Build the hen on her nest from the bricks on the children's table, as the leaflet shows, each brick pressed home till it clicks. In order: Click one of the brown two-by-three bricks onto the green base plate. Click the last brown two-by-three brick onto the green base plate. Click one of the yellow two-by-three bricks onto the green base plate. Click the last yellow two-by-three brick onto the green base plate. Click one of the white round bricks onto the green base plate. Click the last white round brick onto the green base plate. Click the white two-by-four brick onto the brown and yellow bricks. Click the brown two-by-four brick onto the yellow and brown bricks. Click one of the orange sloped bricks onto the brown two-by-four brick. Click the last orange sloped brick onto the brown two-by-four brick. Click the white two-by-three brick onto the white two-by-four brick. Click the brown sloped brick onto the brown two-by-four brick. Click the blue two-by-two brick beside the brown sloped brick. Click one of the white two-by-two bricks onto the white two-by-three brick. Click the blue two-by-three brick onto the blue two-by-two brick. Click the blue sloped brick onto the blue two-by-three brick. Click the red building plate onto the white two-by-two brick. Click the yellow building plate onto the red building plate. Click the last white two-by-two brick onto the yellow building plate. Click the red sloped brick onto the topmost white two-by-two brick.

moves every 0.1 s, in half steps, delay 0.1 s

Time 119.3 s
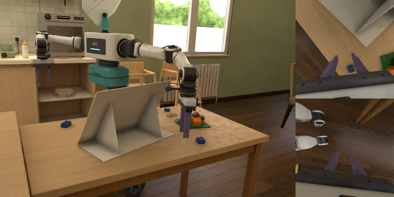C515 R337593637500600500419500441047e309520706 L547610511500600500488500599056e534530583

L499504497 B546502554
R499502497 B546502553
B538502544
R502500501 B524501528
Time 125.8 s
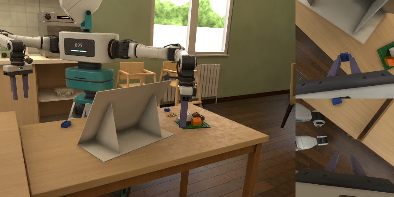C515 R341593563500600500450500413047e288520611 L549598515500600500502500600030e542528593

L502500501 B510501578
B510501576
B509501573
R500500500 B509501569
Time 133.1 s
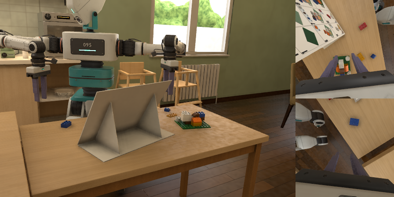C515 R363593568500600500475500403047e297520602 L522580575501600500468500595056e548526642

L373510480501496503500
L376510475501496503500
L378510469
L380510463501496503500
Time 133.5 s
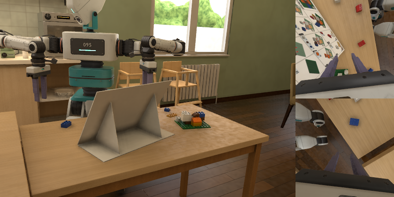C515 R363593568500600500475500403047e297520602 L495582570501600500465500594056e542522623

L383510458e442484401
L384510457499496502500e434480409
L385510455499496502500
L384508454499496502500
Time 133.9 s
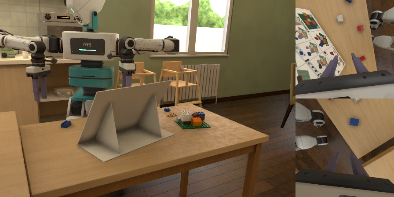C515 R363594568500600500475500403047e297521602 L469584560501600500462500593056e527519602

L384510454499496502500
L385514455
L390522456499496502500
L405548461
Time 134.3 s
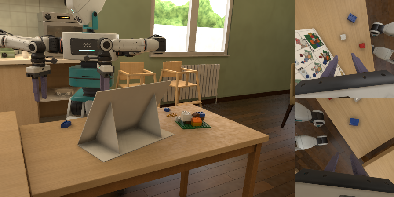C515 R363593568500600500475500403047e297520602 L443587550500600501460499592056e505519586

L428574470
L461586483
L490582493
L501564498
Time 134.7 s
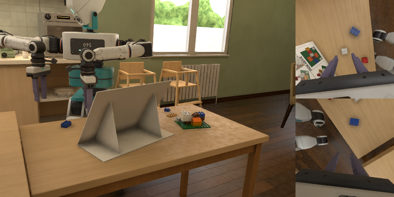C515 R363593568500600500475500403047e297521602 L430603545500600501459499591056e495528581

L503542499e500514500
L501520498
hold
hold
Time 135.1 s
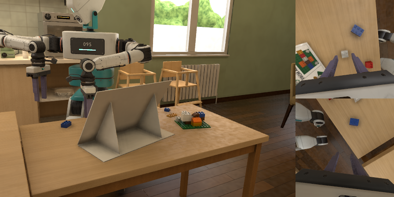C515 R363593568500600500475500403047e297520602 L430610545500600500459500591056e495530581

hold
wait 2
L501500498500498500500
hold
hold
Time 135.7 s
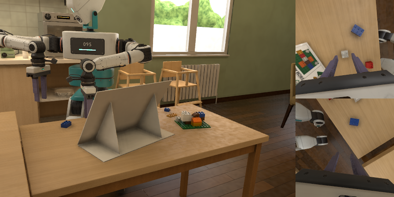C515 R363593568500600500475500403047e297520602 L430610545500600500458500591056e495530581

hold
L499512502
L499526502
L499538502
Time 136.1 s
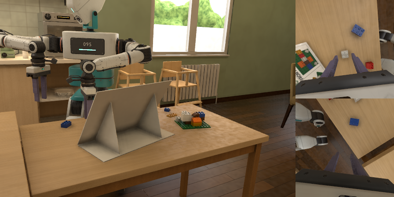C515 R363593568500600500475500403047e297520602 L430613545500600500458500591056e494531581

L499538502
L499530502
L500518500498500499460
L500508500498500499460
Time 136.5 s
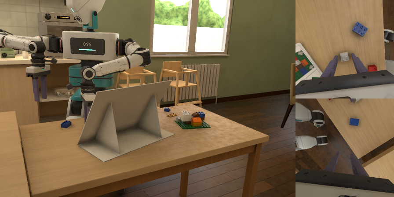C515 R363593568500600500475500403047e297520602 L430620545500600500458500591056e494535581

L500502500500500500460
hold
L500500500500500500460
L500500500500500500490
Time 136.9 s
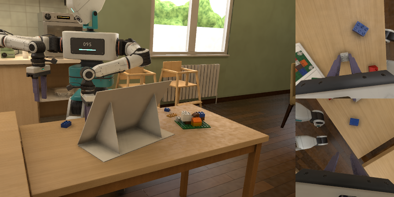C515 R363593568500600500475500403047e297520602 L430620545500600500458500591031e493535581

L500498500500500500490
L503480502500500500490
L512460508
L538448526500502500500
L567448544500504500500
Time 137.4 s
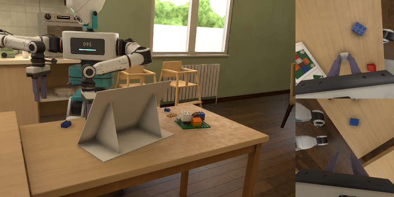C515 R363593568500600500475500403047e297520602 L432614547500600500458501591030e499531583

L585460556502504501500
L593476562503504499500
L597484564503504499500
L595486566503504499500
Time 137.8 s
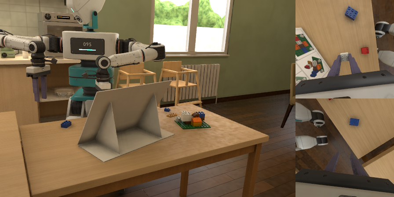C515 R363593568500600500475500403047e297520602 L451606559500600499461501592030e521527595

L597486564501504498500
L598486563501504498500
L600486559503504499500
L603486552503504499500
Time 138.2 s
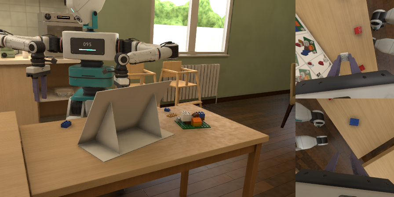C515 R363593568500600500475500403047e297520602 L473603573499600499464501593030e539526616

L609486539501504498500
L613486522501506498500
L615486506
L614484493501504498500
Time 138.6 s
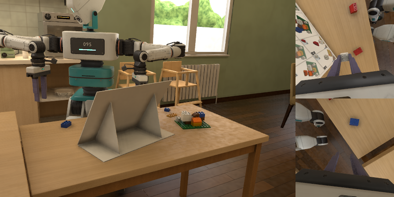C515 R363593568500600500475500403047e297520602 L497600581499600499467500595030e547527640

L614486486501504498500
L615486482501504498500
L615486482499504497500
L615486482499504497500
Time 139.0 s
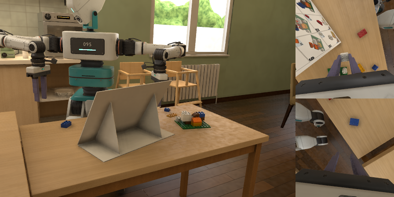C515 R363593568500600500475500403047e297520602 L522596578499600500470500596030e549527649

L612490482499504497500
L607498482499504497500
L591512485
L567526488499502497500
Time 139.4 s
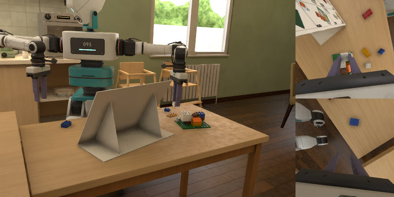C515 R363593568500600500475500403047e297520602 L547595574499600500473500596030e549527649

L537530492499502497500
L512528496
L504516498
hold
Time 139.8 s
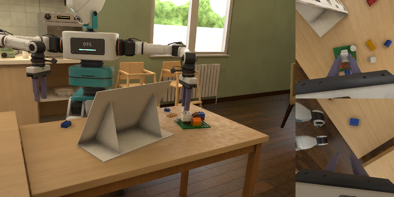C515 R363593568500600500475500403047e297520602 L554601573500600500474500597030e548528648

hold
hold
L497504501
L497510501
L500512500
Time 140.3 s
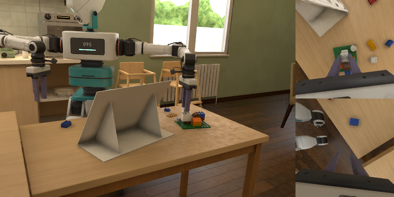C515 R363593568500600500475500403047e297520602 L554602573500600500474500597030e548528648

L500512500
L500512500
L500516500
L502524501
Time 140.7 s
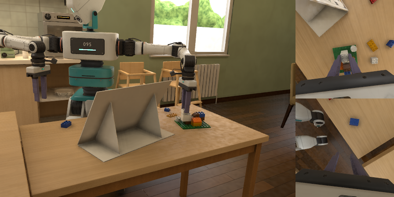C515 R363593568500600500475500403047e297520602 L554603573500600500474500597030e548528647

L505530503
L505528503
hold
hold
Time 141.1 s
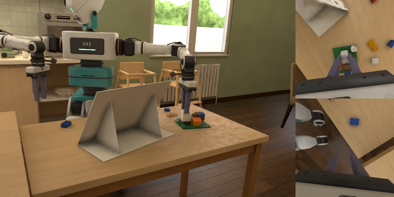C515 R363594568500600500475500403047e297520602 L554604573500600499474501597030e548528647

R489500509 L502514501
R471502521 L500504500500500500516
R448504537 L500500500
R430506552 L500496500
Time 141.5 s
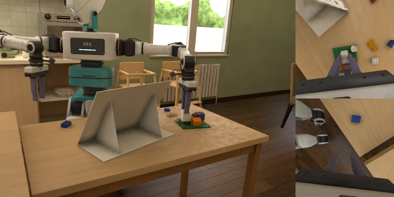C515 R356594573500600500475500403047e291521609 L554604573500600500474500597039e548528648

R433506551 L500476500
R444506542 L500448500500500500510
R461504529 L500416500
R478504519 L496392499
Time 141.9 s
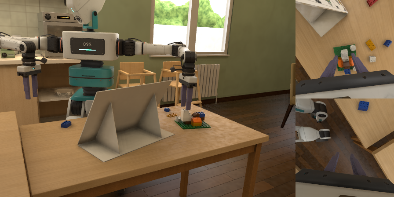C515 R344595582500600500475500403047e281523624 L554593573500600499474501597056e549527648

R490502508 L478392500502496501500
L455406498502492501500
L421444499503484499500
R500500500 L391486500503478499500
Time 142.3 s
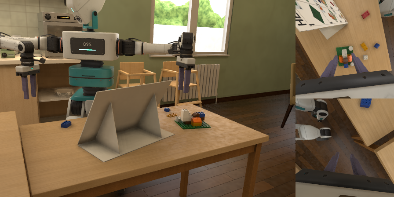C515 R343595583500600500475500403047e281523625 L543573573500600500467500594056e548526645

L379510499500476500500
L376518500500476500500
L376520500502476501500
Re502500501 L375522499501476503500e489492453
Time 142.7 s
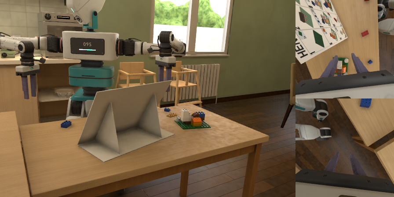C515 R343595583500600500475500403047e281523625 L517576572501600500450501587056e547526639

L375522499501476503500
L376520500501476503500
L376522497501476503500
L376522493501476503500
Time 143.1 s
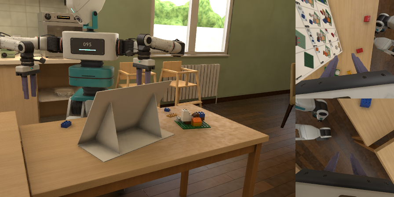C515 R343595583500600500475500403047e281523625 L489580572501600500435501576056e542524623

L379520489501478503500e451494413
L379520482499478502500e440492410
L382520474499476502500
L382520470499476502500
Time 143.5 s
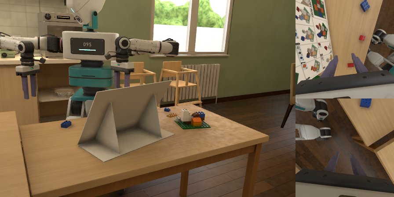C515 R343595583500600500475500403047e281523625 L462585568501600500423500563056e528523602

L382520467499476502500
L383520465499476502500
L384520464499476502500
L384520464499476502500
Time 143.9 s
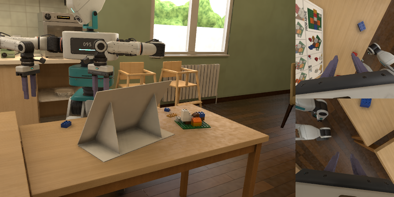C515 R343595583500600500475500403047e281523625 L436589560501600501412500548056e506525586

L384520464499476502500
L384522464499476502500e391506468
L388532464497478501500e393510479
L399544467496480502500e399522488
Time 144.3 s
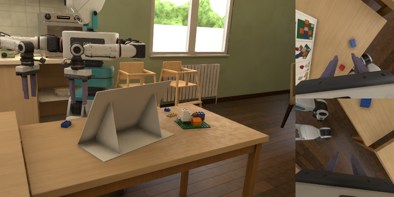C515 R343595583500600500475500403047e281523625 L410595553501600501405501531056e480527578

L429560476499486502500e429528497
L463568484499492502500e460532502
L487558491
L498538496
